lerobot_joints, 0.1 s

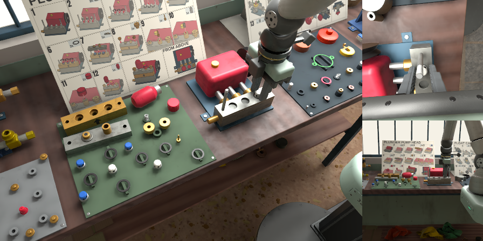R joints 46 22 -27 130 19 31 -87, 173 -355 64, 0 0 -100, 0 100 0, 25. Torso joints 531. Camera 587 5 621, -28 -53 -80, -89 45 1
{"j1.pos": 45.8, "j2.pos": 22.0, "j3.pos": -26.7, "j4.pos": 130.0, "j5.pos": 18.7, "j6.pos": 31.5, "j7.pos": -87.0, "grip.pos": 23, "t1.pos": 530.5}

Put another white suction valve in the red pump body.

{"j1.pos": 45.3, "j2.pos": 21.2, "j3.pos": -27.2, "j4.pos": 129.9, "j5.pos": 18.0, "j6.pos": 32.3, "j7.pos": -86.3, "grip.pos": 28, "t1.pos": 530.6}
